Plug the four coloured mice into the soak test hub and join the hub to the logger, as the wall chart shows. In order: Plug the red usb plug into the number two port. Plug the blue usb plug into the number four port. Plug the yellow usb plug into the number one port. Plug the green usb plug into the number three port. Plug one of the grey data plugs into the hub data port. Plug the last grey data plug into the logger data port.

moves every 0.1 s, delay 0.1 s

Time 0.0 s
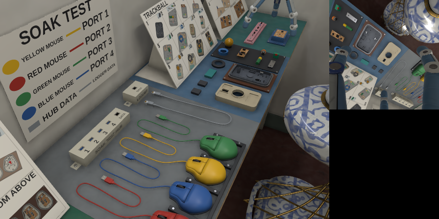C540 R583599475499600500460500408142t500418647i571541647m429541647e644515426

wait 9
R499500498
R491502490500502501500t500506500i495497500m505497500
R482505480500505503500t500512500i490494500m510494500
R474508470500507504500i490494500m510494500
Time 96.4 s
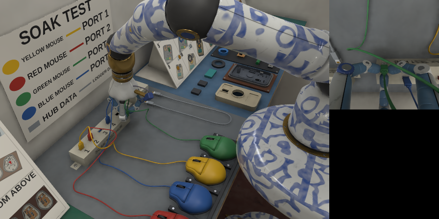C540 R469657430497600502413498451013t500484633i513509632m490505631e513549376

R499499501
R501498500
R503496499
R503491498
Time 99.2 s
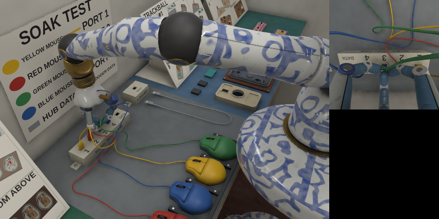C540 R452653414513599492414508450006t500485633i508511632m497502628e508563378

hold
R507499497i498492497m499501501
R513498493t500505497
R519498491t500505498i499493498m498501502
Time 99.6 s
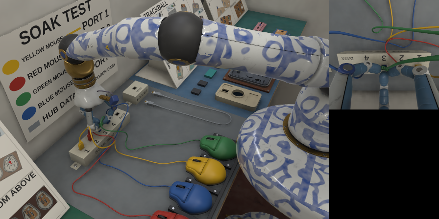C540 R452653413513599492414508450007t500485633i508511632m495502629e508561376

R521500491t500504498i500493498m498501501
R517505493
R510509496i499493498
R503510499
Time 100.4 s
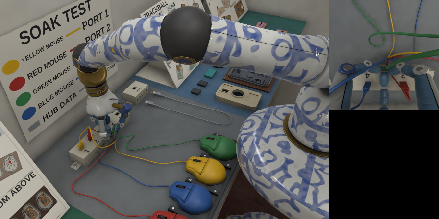C540 R460657410513599493414508450009t500485634i510511634m493504631e510557370

R494499503
R496500503
hold
R500500500
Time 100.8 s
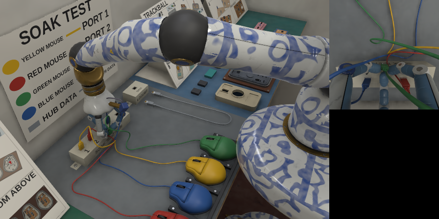C540 R458657411513599493414508450010t500485634i510510634m493504631e509559372

hold
hold
R499500501
R498499501
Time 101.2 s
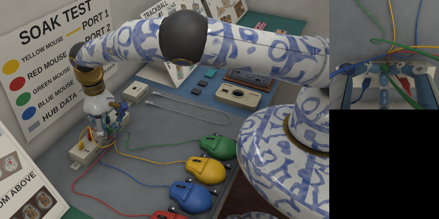C540 R458657411513599493414508450010t500485634i510510634m493504631e509559372

hold
R500496500
R501490500
R500485500
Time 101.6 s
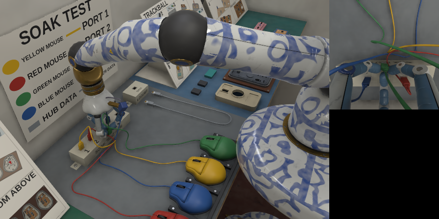C540 R458656411513599493414508450010t500485634i510510634m493504631e509558372

R492488503
R484494507
R482499508
R485501507
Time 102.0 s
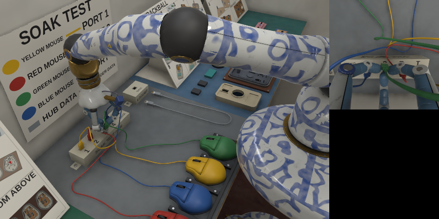C540 R454652413513599493414508450010t500485634i510510634m493504631e509560374

R491501504
hold
hold
hold
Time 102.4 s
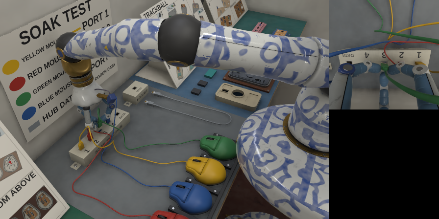C540 R450652415514599493414508450010t500484634i511510634m493504631e508564379

R499502500498497500500
R499503501497495500500
R499504501497495500500
R498504500498496500500t500505497m501500500
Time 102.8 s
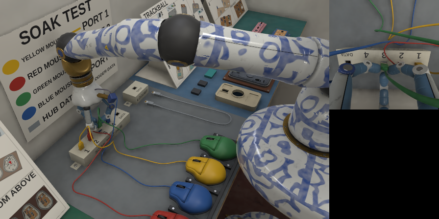C540 R450653415514599490416506446010t500484634i511510634m493504631e508565381

hold
hold
hold
R500500500
R500501500m499500500
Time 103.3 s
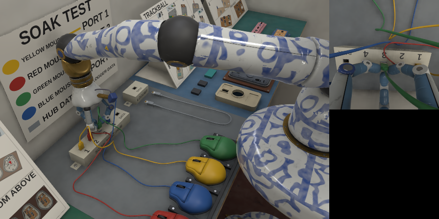C540 R450654415514598489417505444009t500484634i511510634m494504630e507566382

R500502500
R500504500
R500504500
R500504500
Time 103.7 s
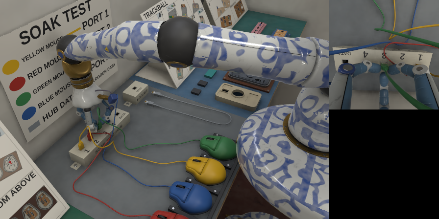C540 R450655415514598489417505444010t500484634i511510634m493504631e507566382

R500504500
R499505500
R499505500t500506497i496494496m501500500
Ri495493496
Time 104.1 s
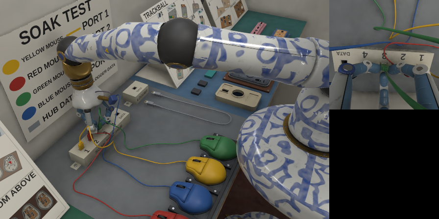C540 R450656415514598489417506444010t500484634i511510634m493504631e507567382

Rt500507496i494493495m502499499
hold
hold
Rt500506497i495493496
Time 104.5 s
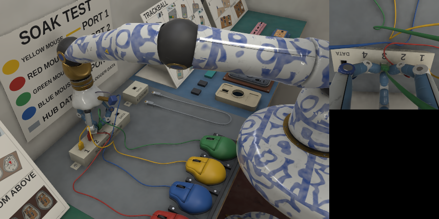C540 R450656415514598490417506444009t500485634i511510634m494503630e507567382

hold
R499502501
Rm499500500
R498502501i496494496
hold
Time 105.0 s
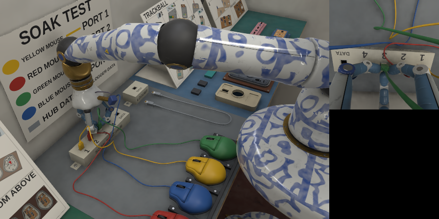C540 R449656415514598490417506444008t500485634i511510634m495503630e507568382

R498502501m500501501
hold
hold
hold
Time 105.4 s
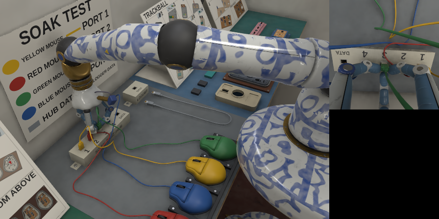C540 R449656415514598490417506444009t500485634i511510634m494504630e507568383

hold
R499502500500501500500
R499502500500502500500
R500502500501502500500
R500502500501502499500
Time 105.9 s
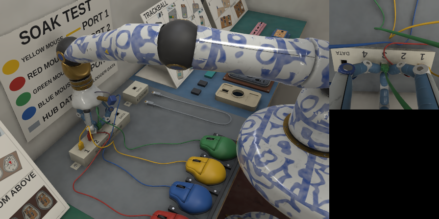C540 R449656415514598490416506445009t500485634i511510634m494504631e507568382

R500502500501502499500
hold
R500501499501501500500
R500502500t500505497
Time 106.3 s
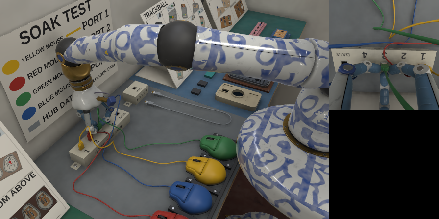C540 R449656415515599491415508447009t500485634i512510634m494504631e507568382

R500503500500501500500i495494497
R500504500
R499505500
hold
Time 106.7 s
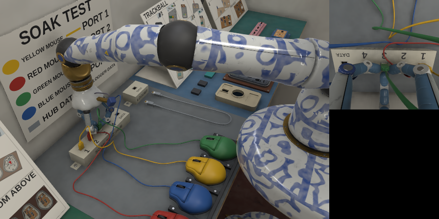C540 R449657415514599491415507448009t500485634i512510634m494504631e507569382

R500500500
hold
hold
hold
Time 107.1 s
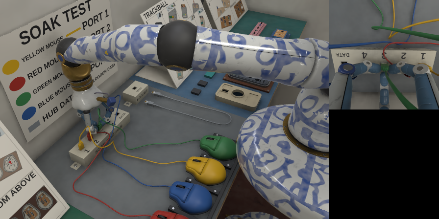C540 R449657415514599491415507448009t500485634i512510634m494504631e507568382

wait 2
Ri495494496
Rt500503497i497496496m497501500
Rt500499498i501498498m493504501
Rt500497499i504499499m490505502
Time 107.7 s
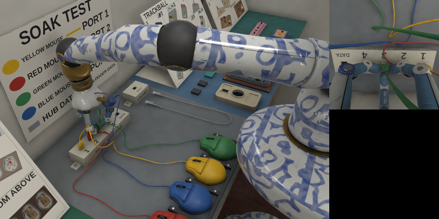C540 R449657415514599491415508448011t500484633i512510633m492505631e507568381

Rt500497499i504500499
R500500500i504500499
hold
Rt500499500
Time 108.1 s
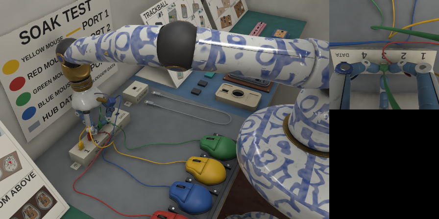C540 R449657415514599491415508448021t500481632i516509632m484509633e507568381

Ri500501501
R501499499
R502498499
R502498499502500503500i499500500
R503498499503501505500t500501500
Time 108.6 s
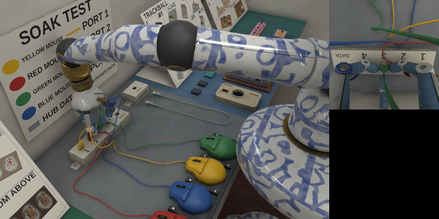C540 R450657415514599491415508448022t500481632i517510633m484509633e507568381

R503497498504501506500
R503497498504501506500
R503498498504501506500
R504498498504501506500
